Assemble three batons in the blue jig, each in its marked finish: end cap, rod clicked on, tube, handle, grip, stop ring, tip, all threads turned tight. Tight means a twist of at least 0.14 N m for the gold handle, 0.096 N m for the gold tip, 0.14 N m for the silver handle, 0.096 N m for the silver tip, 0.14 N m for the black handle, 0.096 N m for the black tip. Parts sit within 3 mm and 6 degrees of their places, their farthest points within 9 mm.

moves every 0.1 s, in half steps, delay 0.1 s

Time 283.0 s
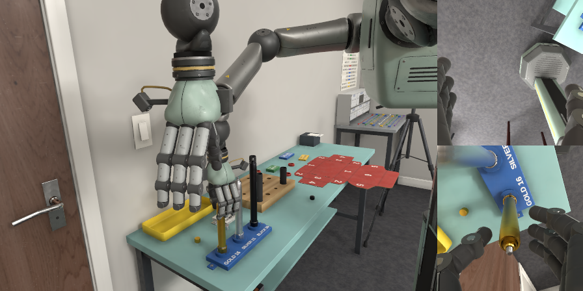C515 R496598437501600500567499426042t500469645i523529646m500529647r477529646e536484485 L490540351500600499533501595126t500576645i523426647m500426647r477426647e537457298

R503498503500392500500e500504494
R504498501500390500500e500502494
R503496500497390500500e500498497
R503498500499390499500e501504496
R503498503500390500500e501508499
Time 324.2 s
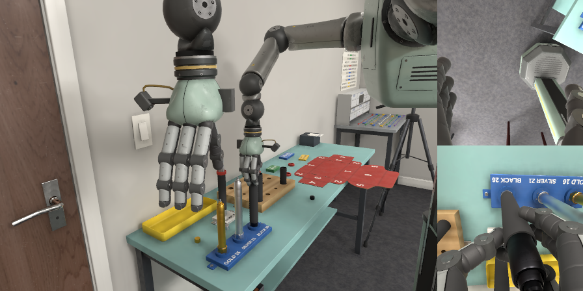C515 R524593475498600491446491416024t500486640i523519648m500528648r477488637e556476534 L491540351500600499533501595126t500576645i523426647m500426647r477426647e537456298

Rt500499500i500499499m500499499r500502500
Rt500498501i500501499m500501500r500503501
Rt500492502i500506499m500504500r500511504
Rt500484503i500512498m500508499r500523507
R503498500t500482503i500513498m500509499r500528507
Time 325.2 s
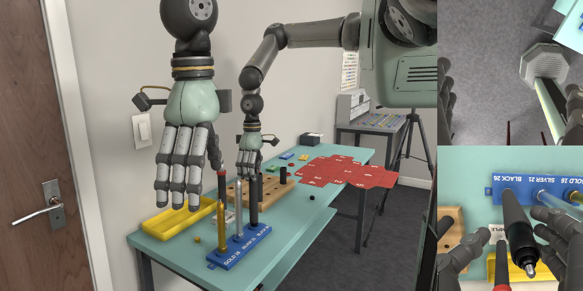C515 R524582476498600491447491416049t500468645i523531646m500535646r477528646e558469536 L490540351500600499533501595126t500576645i523426647m500426647r477426647e537456297

R507398521503494500500m500496500
R514428551504496499500i500499500r500501500
R520464582506496497500m500497500
R526502610506496497500e558492546
R530532623507494499500e561510549
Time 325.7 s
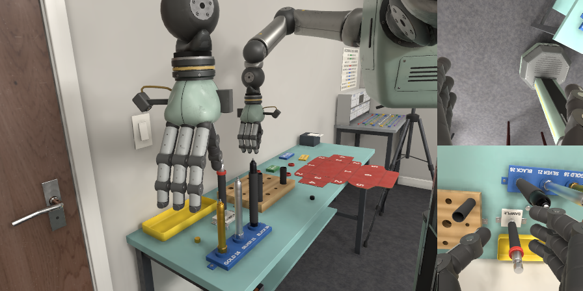C515 R527567493499600495451495413045t500468645i523530646m500531647r477530647e571458546 L490540351500600499533501595126t500576645i523426647m500426647r477426647e537456298

R529556616507494499500e557546551
R526570596506496497500e544574544
R520576568504496499500e528570528
R512570540504496501500
R504550516
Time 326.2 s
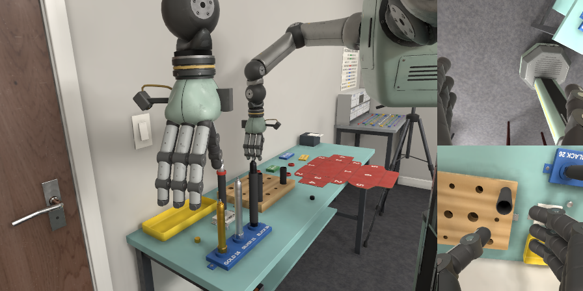C515 R533585516500600499455499411045t500468645i523530646m500530647r477530647e581472555 L490540352500600499533501595126t500576645i523426647m500426647r477426647e537457297

R503530503e496526499
R503514500
hold
R503496500500500500500
R503498500
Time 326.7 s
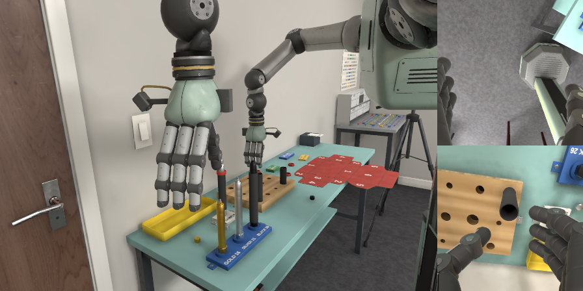C515 R533589516500600500455500411045t500468645i523530646m500530647r477530647e581476556 L490540351500600499533501595126t500576645i523426647m500426647r477426647e537457297

Rt500501500i500499500m500498500r500498500 Le494486503
R500506500t500503500
R501514499t500513497i500493499m500493499r500493499
R504526499t500502500i500499500m500499500r500499500
R501532501t500508498i500495499m500495499r500496499e494530497 Le499498501
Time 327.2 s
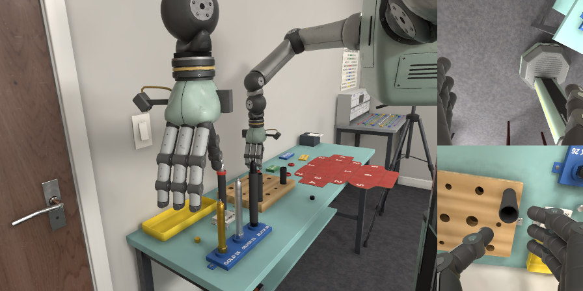C515 R532592516500600500455500411034t500475643i523526646m500526646r477526646e580476555 L490540351500600499533501595126t500576645i523426647m500426647r477426647e537456297

R501542501t500496502i500502501m500502501r500502501e497542497
R503546500e494540494
R503542500
R503536500m500501500
R503526500r500501500
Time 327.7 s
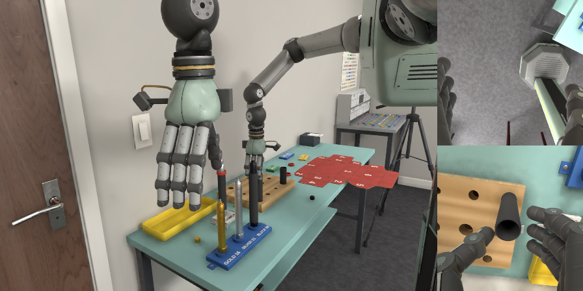C515 R533605516500600500455500411039t500471645i523528647m500528647r477527647e578485553 L490540351500600499533501595126t500576645i523426647m500426647r477426647e537456297

R503518500t500499500
R501508501
hold
hold
Rt500503500i500498500m500498500r500497500
Rt500506500i500495500m500495500r500494500
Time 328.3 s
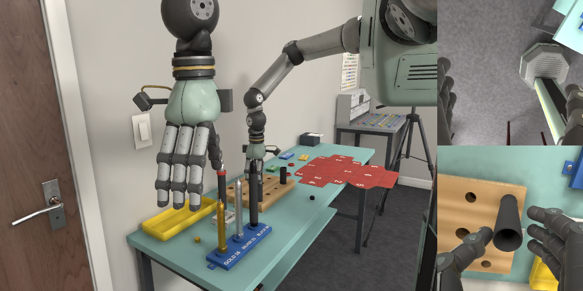C515 R533607516500600500455500411038t500472645i523527647m500527647r477527647e578487553 L490540351500600499533501595126t500576645i523426647m500426647r477426647e537456297

Ri500495500m500495500
Rt500506500i500495500m500495500r500494500
Rt500506500i500495500m500495500r500494500
Rt500506500i500495500m500495500r500494500
Rt500503500i500495500m500498500r500494500
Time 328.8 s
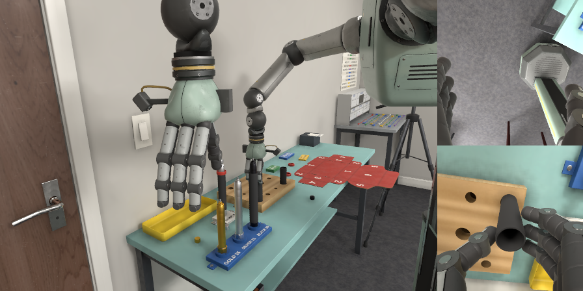C515 R533607516500600500455500411025t500478646i523520647m500521647r477518647e578487553 L490540351500600499533501595126t500576645i523426647m500426647r477426647e537456297

Rt500500499i500495500m500499500r500494500
Ri500495500m500499499r500494499
Ri500495499r500494499
Ri500499500r500494500
Ri500501500r500495500
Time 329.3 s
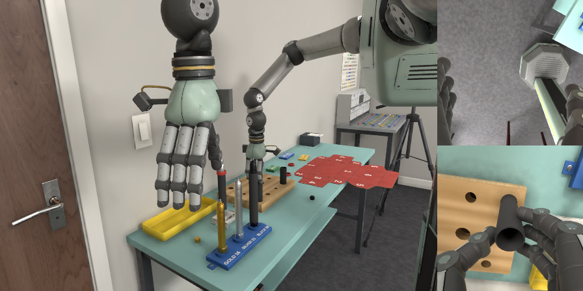C515 R533607516500600500455500411026t500477645i523515647m500521647r477510647e578487553 L490540351500600499533501595126t500576645i523426647m500426647r477426647e537456297

Ri500501500r500495500
Rt500507498i500495498m500496499r500497498
Rt500522491i500486495m500488496r500490495
Rt500535481i500479491m500480493r500484491
Rt500537478i500477490m500477491r500484491
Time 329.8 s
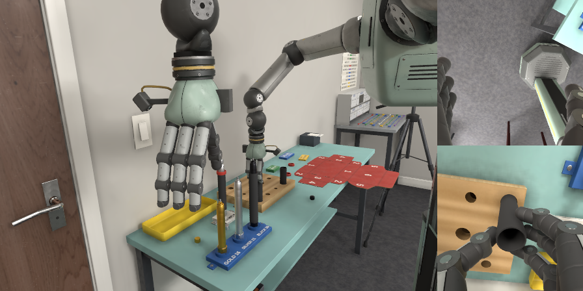C515 R533607516500600500455500411021t500482644i523515646m500521646r477499642e578487553 L490540351500600499533501595126t500576645i523426647m500426647r477426647e537456297

R503496500i500476489m500475490r500489494
R503488500t500533480i500475489m500473489r500495498
R503474500i500474488r500499500
R503450500
R500426497500498500500
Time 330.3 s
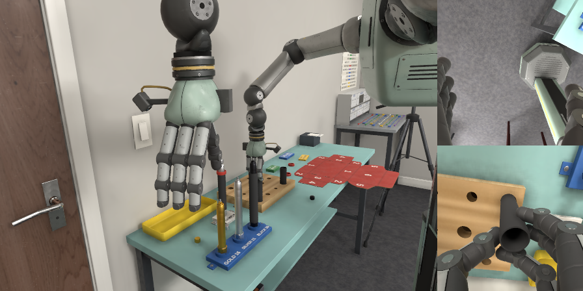C515 R533601516500600499455499411020t500484643i523516647m500522647r477488637e580484554 L490540351500600499533501595126t500576645i523426647m500426647r477426647e537456297

R496404490e503446506
R493388482500496500500
R490384473500496500500
R486384463500496500500
R478388453497496500500t500531481i500473487m500472488e479442482
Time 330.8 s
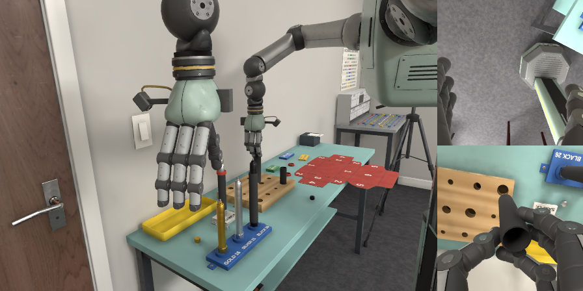C515 R530572510499600499458499409020t500484643i523516647m500522647r477489637e581469555 L490540351500600499533501595126t500576645i523426647m500426647r477426647e537456298

R474394444e467422468
R470404434497498500500e460428461
R467414425496496501500e460434455
R463424415496496501500e454432444
R460432410496496501500e449444435
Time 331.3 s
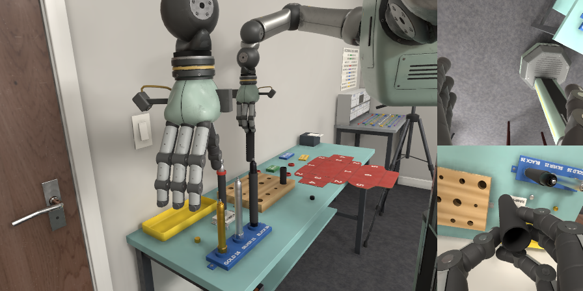C515 R521547491498600496461496408020t500484643i523516647m500522647r477489637e571450544 L490540351500600499533501595126t500576645i523426647m500426647r477426647e537456298

R456442406496496501500
R454452401496496501500
R457468404496498501500t500530483
R460484413496498501500
R468506432e457504441
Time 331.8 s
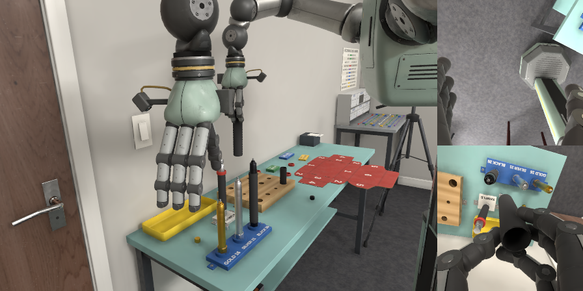C515 R508536464498600493464492407020t500484643i523516647m500522647r477489637e556444525 L490540351500600499533501595126t500576645i523426647m500426647r477426647e537456298

R481526456499498501500
R493530479
R500524494
R503510500
R504502501
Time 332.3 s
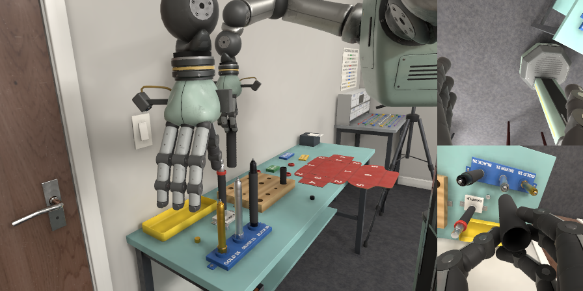C515 R505542458497600492465492407020t500484643i523516647m500522647r477489637e551447519 L490540351500600499533501595126t500576645i523426647m500426647r477426647e537456298

hold
Rm500471487
hold
R504504501497500500500
R506510503496500499500
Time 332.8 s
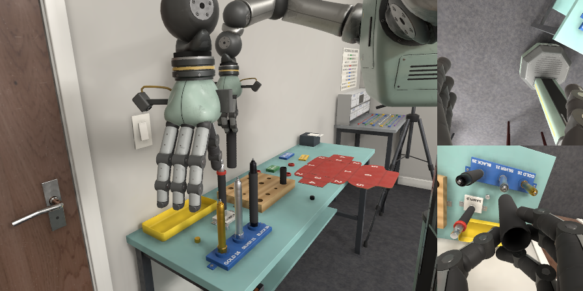C515 R505542457497600491465491407020t500484643i523516647m500522647r477489637e551448520 L490540351500600499533501595126t500576645i523426647m500426647r477426647e537456298

R507514504497500497500
R507516504496500496500
R507516501494500497500
R507512501496500499500
hold
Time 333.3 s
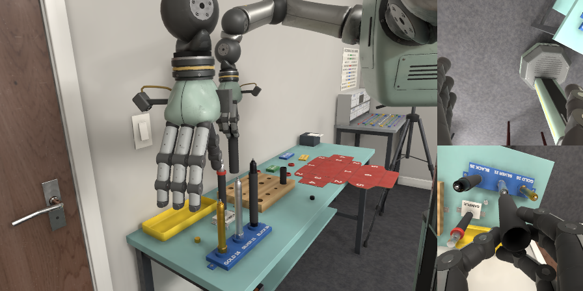C515 R506547458500599488465489407020t500484643i523516647m500522647r477489637e551451522 L490540351500600499533501595126t500576645i523426647m500426647r477426647e537456298

Rt500529484i500472486
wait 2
R506500500
R508502500
R510504499
R511506500
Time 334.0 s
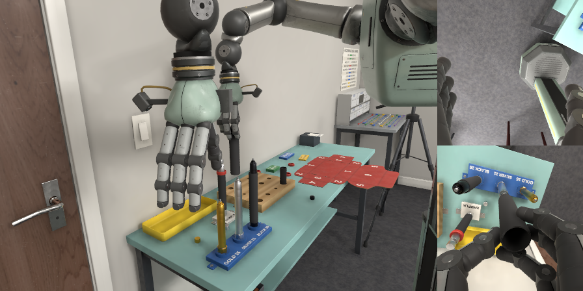C515 R507547457500599488465488407020t500484643i523516647m500522647r477489637e551452522 L490540351500600499533501595126t500576645i523426647m500426647r477426647e537456298

R511506500
R508504500
R506508500
R506512500
R504514501
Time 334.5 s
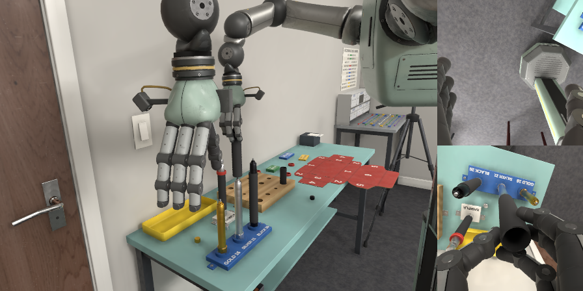C515 R509550457500599488465488407020t500484643i523516647m500522647r477489637e551453523 L490540351500600499533501595126t500576645i523426647m500426647r477426647e537456298

R503512503
R501508501t500529485m500470486
R503506500
hold
hold
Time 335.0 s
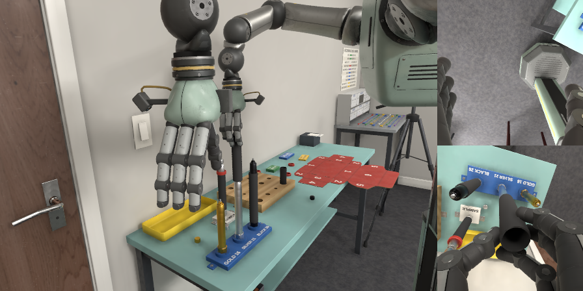C515 R508553457500599488465488407020t500484643i523515647m500521647r477489637e550455522 L490540351500600499533501595126t500576645i523426647m500426647r477426647e537456298

hold
R504498504
R504498507
R504500507
R504504504
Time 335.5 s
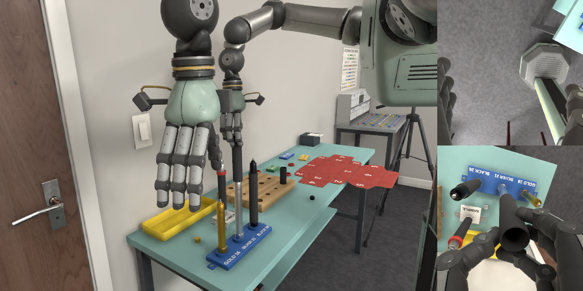C515 R509553457500599488465488407020t500484643i523515647m500521647r477489637e551455523 L490540351500600499533501595126t500576645i523426647m500426647r477426647e537456298

R504508501
R504508501
R503508503
R503510503
R503498503
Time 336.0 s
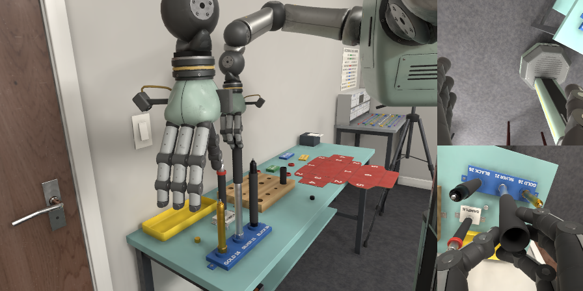C515 R509555457500599487465488407020t500484643i523515647m500521646r477489637e550456523 L490540351500600499533501595126t500576645i523426647m500426647r477426647e537456298

hold
hold
hold
hold
hold
R504500501
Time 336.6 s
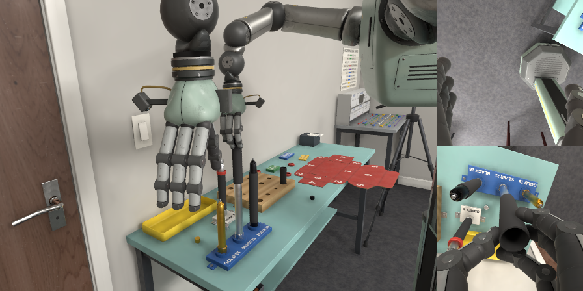C515 R509555458500599488465488407020t500483643i523515647m500521646r477489637e550456523 L490540351500600499533501595126t500576645i523426647m500426647r477426647e537456297

R503504503
R504510504
R504516504
R506522506
R504528507
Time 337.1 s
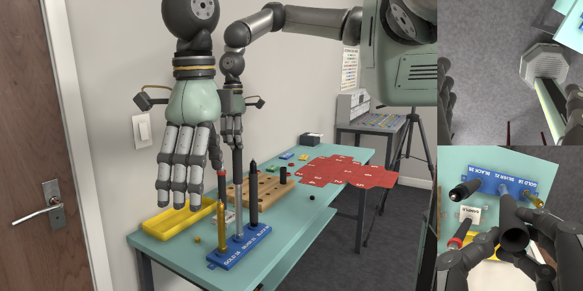C515 R509556458500599487465488407020t500483643i523515646m500521646r477489637e550457524 L490540351500600499533501595126t500576645i523426647m500426647r477426647e537456298

R504534507501500499500
R506540506t500534478i500477490m500476491
R507542504
R507540504
R506534506
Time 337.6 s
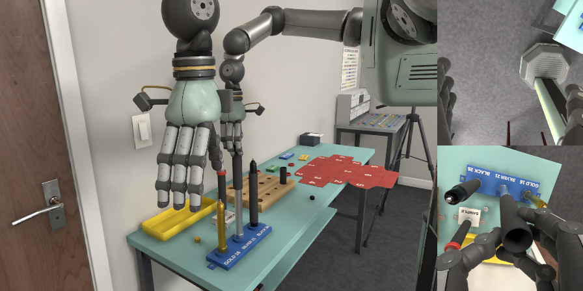C515 R509561458500599487465488407020t500486641i523517647m500524647r477489637e549461523 L490540351500600499533501595126t500576645i523426647m500426647r477426647e537456298

R506530506t500530481i500474489
R506524506
hold
hold
R506522506
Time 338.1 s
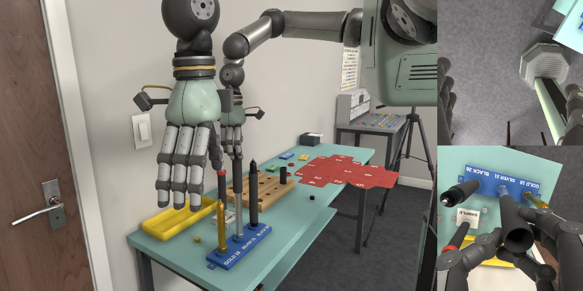C515 R509563458500599486465487407020t500487641i523518647m500524647r477489637e549462524 L490540351500600499533501595126t500576645i523426647m500426647r477426647e537456298

R507526504
R507534504
R506542506
R504554504
R506562503e486530483
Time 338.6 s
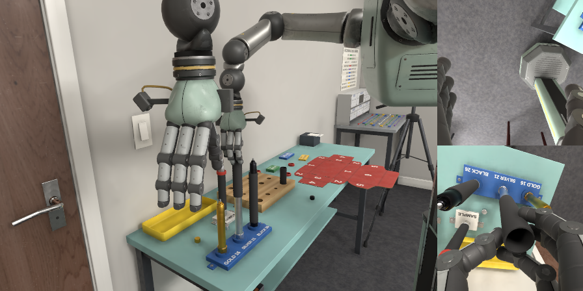C515 R508569458500599486465487407020t500487641i523518647m500524647r477489637e548466523 L490540351500600499533501595126t500576645i523426647m500426647r477426647e537456298

R507570501
R507576504
R507578504
R506578506
R507578504
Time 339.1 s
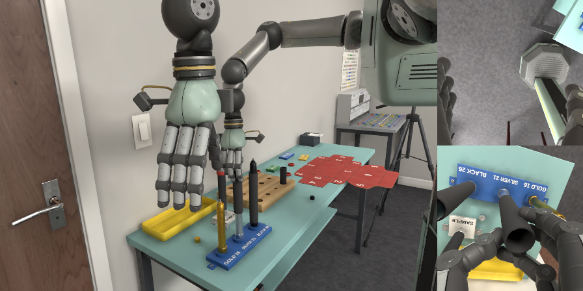C515 R508584457500599486465487407020t500487641i523518647m500525647r477489637e546475520 L490540351500600499533501595126t500576645i523426647m500426647r477426647e537456298

R507578504
R509574506e491544480
R506568506e490534476
R507558507e494534483
R509546508e497532489
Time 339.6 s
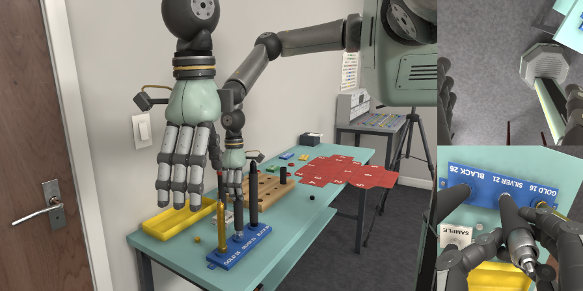C515 R509598457500599486465487407020t500487641i523518647m500525647r477489637e545483517 L490540351500600499533501595126t500576645i523426647m500426647r477426647e537456298

R507540510e497526489
R507532510
hold
Rt500527484
hold
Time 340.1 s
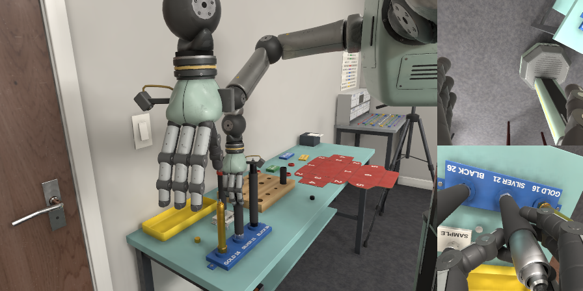C515 R509600458500599486465487407019t500489639i523519647m500526647r477489637e545485518 L491540351500600499533501595126t500576645i523426647m500426647r477426647e537456298

hold
R501500501500500500500
hold
hold
hold
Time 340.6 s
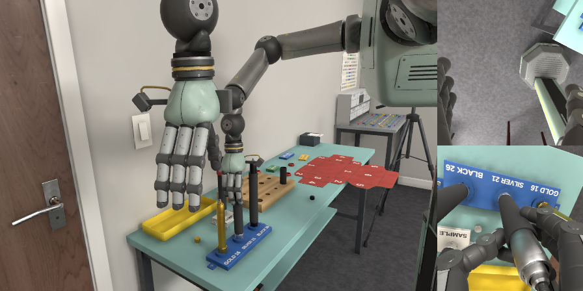C515 R508600458500599485465486408019t500489639i523520647m500526647r477489637e545485518 L490540351500600499533501595126t500576645i523426647m500426647r477426647e537456298

hold
hold
hold
hold
R501498501500500500500
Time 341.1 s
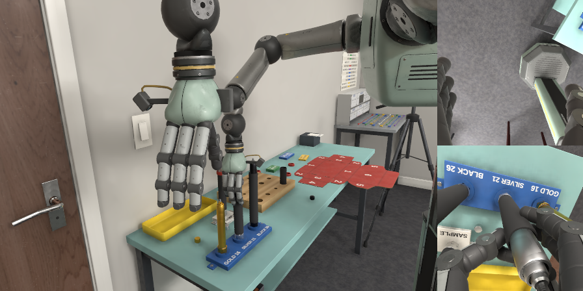C515 R508600458500599485465486407019t500489639i523520648m500526647r477489637e545485518 L490540351500600499533501595126t500576645i523426647m500426647r477426647e537456298

hold
hold
hold
hold
R507516504503500500500t500516492i500483494m500483495
R509528508506502500500t500501500i500498500m500498500
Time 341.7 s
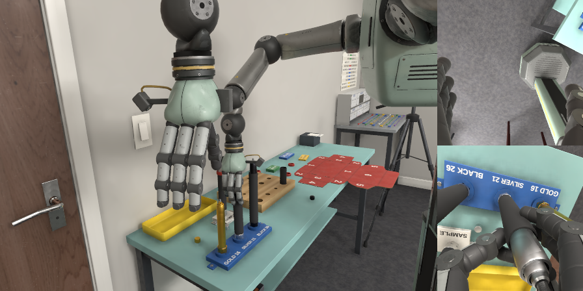C515 R508600457500599485465486407019t500489640i523520648m500526647r477489637e545485518 L490540351500600499533501595126t500576645i523426647m500426647r477426647e537456298

R510528510506500500500t500499500i500501500m500501500
Rr500501500
Rt500499500r500502500
Rt500498500i500500499m500499499r500503500
Rt500495501i500503500m500503500r500505501
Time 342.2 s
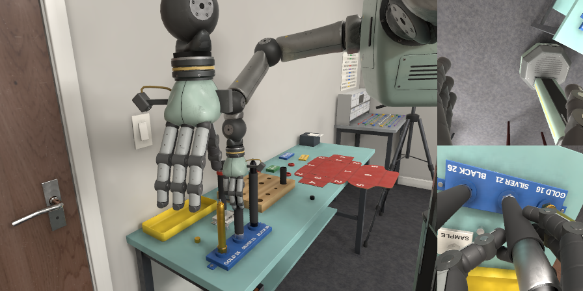C515 R509603458500599487465488407024t500488640i523523648m500530648r477490637e545487517 L490540351500600499533501595126t500576645i523426647m500426647r477426647e537456298

Rt500485503i500507499m500506499r500518506
Rt500480505i500510499m500509499r500525508
R501498501t500485504i500509498m500505499r500526507
R501486501i500503499m500501499r500524504
R501468501t500498501i500499500m500498500r500517502
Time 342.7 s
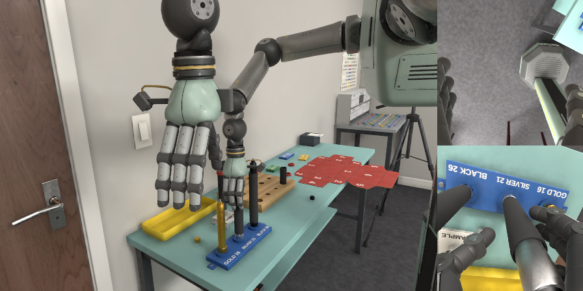C515 R509603459500599488465489407049t500470644i523532646m500537647r477516645e545487517 L490540351500600499533501595126t500576645i523426647m500426647r477426647e537456298

R503440500m500497500
R506414503t500499500m500497500e503442514
R506386506i500499500m500497500
R510368513m500497500
R520370528m500497500
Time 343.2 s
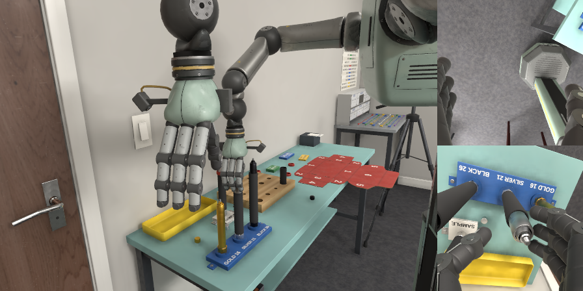C515 R510581459500599488465488407047t500468645i523531647m500533646r477529646e548470524 L490540351500600499533501595126t500576645i523426647m500426647r477426647e537456297

R531386548501500499500m500497500e544424549
R546422576e557442559
R559462597501500499500
R567502611504500499500
R571528618
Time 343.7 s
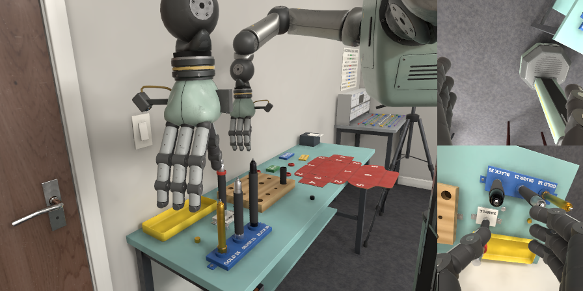C515 R520560478500599489465490407045t500468645i523531646m500530646r477529646e566458542 L490540351500600499533501595126t500576645i523426647m500426647r477426647e537456298

R571538618504500499500e587518572
R571542618506500500500e588518562
R571542616506500500500e592520555
R574544615507500499500e602542553
R570544614507500499500
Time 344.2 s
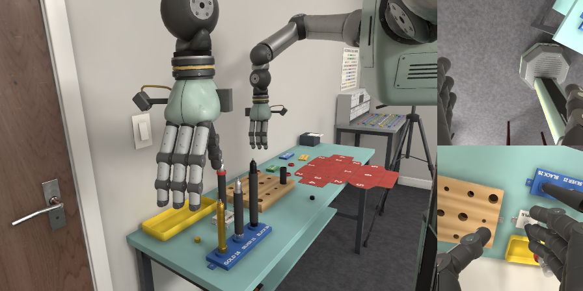C515 R539571511500600494465494407044t500468645i523531646m500530646r477529646e592466560 L490540351500600499533501595126t500576645i523426647m500426647r477426647e537456297

R570546617506500500500e606548535
R569550616506500500500e603542526
R570556614506500500500e598544515 Le497494503
R563558604e582536505
R559558594503500500500e564526501
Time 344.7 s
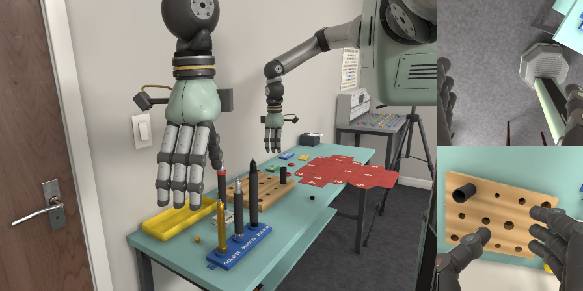C515 R557585542500600498465498406044t500468645i523531646m500530646r477529646e620477566 L490540352500600499533501595126t500576645i523426647m500426647r477426647e537456298

R544558572
R530552549
R517540528
R509526514501500501500e501514499
R503512503e499514499
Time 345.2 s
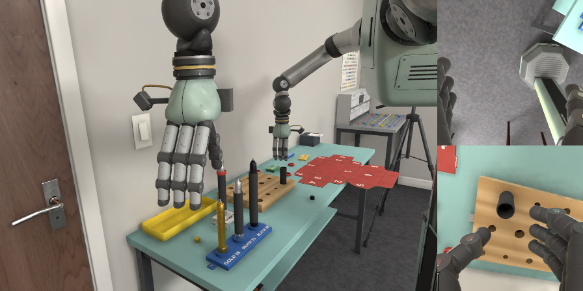C515 R566599558501600499465499406044t500468645i523531646m500530646r477529646e625482566 L490540352500600499533501595126t500576645i523426647m500426647r477426647e537456298

hold
hold
R501498499
hold
hold
R500498497
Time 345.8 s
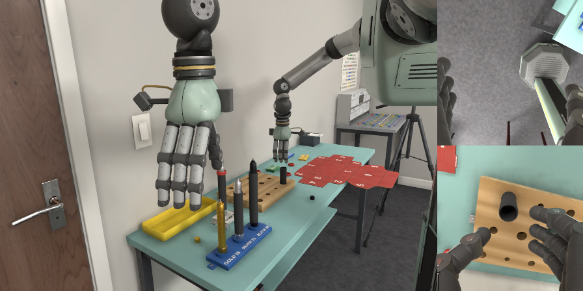C515 R566600558500600499465499406044t500468645i523531646m500530646r477529646e626482566 L490540351500600499533501595126t500576645i523426647m500426647r477426647e537455298

hold
hold
hold
R501504499
R501512499t500508499i500496500m500496500r500497500
R503524500t500501500i500499500m500499500r500500501
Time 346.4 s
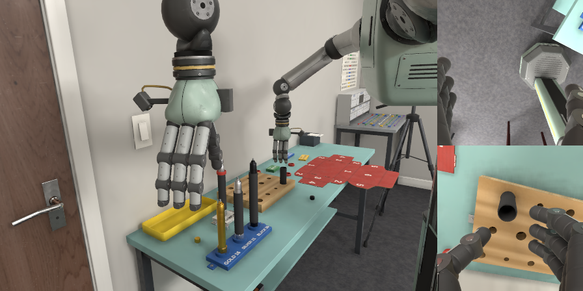C515 R566601558500600499465499406043t500469644i523530646m500529646r477529646e625483566 L490540351500600499533501595126t500576645i523426647m500426647r477426647e537455298

R503534500t500505499i500497499m500497499r500498500
R503542500t500499500i500499500m500499500r500500501
R503544500t500499501m500500501
R503542500m500501501
R500536500
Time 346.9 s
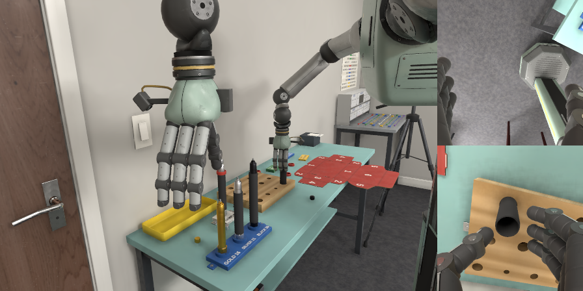C515 R566613558500600499465499406040t500470645i523528646m500528647r477528647e620487565 L490540352500600499533501595126t500576645i523426647m500426647r477426647e537455298

R501526499r500500499
R501516499
R503506500
hold
hold
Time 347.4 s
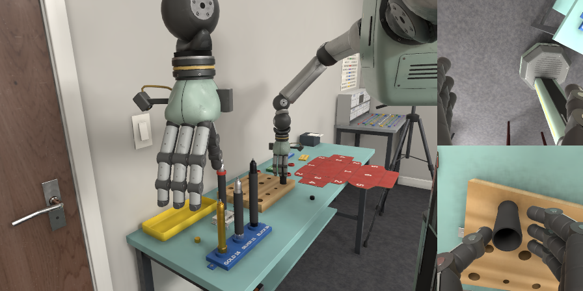C515 R566616558500600499465499406040t500470645i523528646m500528647r477528646e617489565 L490540351500600499533501595126t500576645i523426647m500426647r477426647e537455298

hold
Rt500502500i500499501m500497500r500499501
R503498500500502500500t500506500i500495501m500494500r500496501
Ri500495500r500495500
R503500500500500500500t500506500i500494500m500494500r500494500
Rt500506500i500494500m500494500r500494500
Rt500505500i500494500m500494500r500495500
